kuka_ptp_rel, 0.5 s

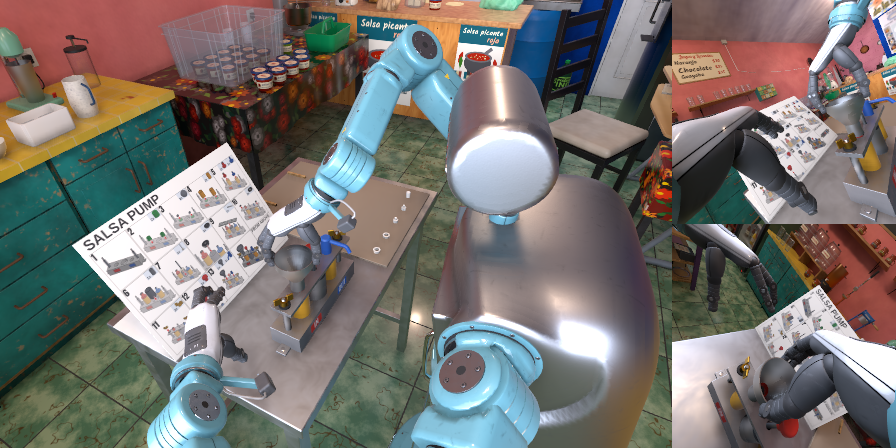R joints 146 11 -108 114 89 -61 87, 440 38 203, 0 -1 -100, 95 32 0, 67, tips 15 6 125, 21 88 126, 4 88 126. L joints 64 78 -52 120 127 -28 -26, 488 193 176, 15 -62 -77, -64 53 -56, 96, tips 15 12 123, 21 -106 124, 4 -106 125. Torso joints 225. Base. Camera 153 509 730, 30 -71 -63, -93 -36 -3

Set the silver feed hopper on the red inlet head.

R: PTP_REL {A1 -0.28, A2 -0.18, A3 -0.24, A4 0.28, A5 -0.61, A6 0.16, A7 0.61}
R: GRIP(71.9)
R: SET_thumb({thumb_x -0.9, thumb_y -24.2, thumb_z 1.0})
R: SET_index({index_x 0.6, index_y 15.4, index_z 0.8})
R: SET_middle({middle_x -0.5, middle_y 11.4, middle_z 0.6})
